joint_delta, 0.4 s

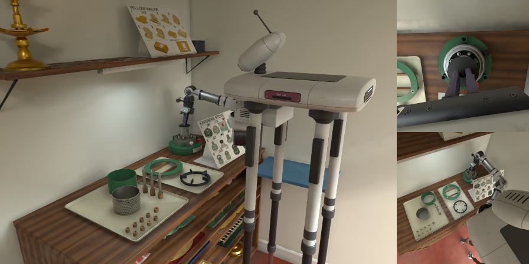R joints 66 96 -79 79 -87 90 -1, 813 -252 1050, 22 5 -98, 26 -97 1, 15. Torso joints 665. Base. Camera -401 1225 1613, 57 -76 -31, -80 -59 -2

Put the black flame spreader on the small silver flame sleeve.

R500500499501498499500510 B500500500
